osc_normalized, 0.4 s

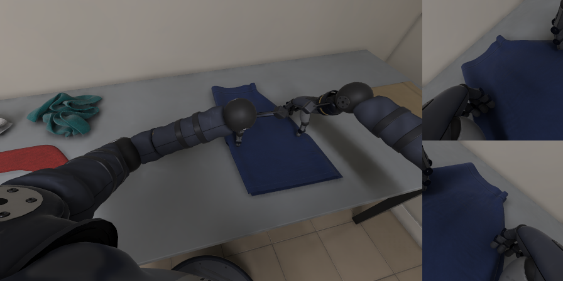R 652 -56 832, -3 7 -100, 77 64 3, 75, tips 15 2 125, 21 92 125, 4 91 125, -13 92 122, -28 93 108. L 543 109 832, 6 -5 -100, -90 -44 -3, 74, tips 15 -2 124, 21 -91 125, 4 -91 125, -13 -92 122, -28 -94 107. Base. Head 22 52. Camera 120 28 1326, 57 23 -79, 37 -93 0

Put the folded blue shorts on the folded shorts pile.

[0.000, 0.006, -0.046, 0.000, 0.000, 0.000, -0.56, 0.000, 0.000, 0.000, 0.000, 0.000, 0.000, 0.000, 0.000, 0.000, 0.000, 0.000, 0.000, 0.000, 0.000, 0.000, 0.001, -0.001, -0.046, 0.000, 0.000, 0.000, -0.55, 0.000, 0.000, 0.000, 0.000, 0.000, 0.000, 0.000, 0.000, 0.000, 0.000, 0.000, 0.000, 0.000, 0.000, 0.000, 0.000, 0.000, 0.000, 0.000, 0.000]
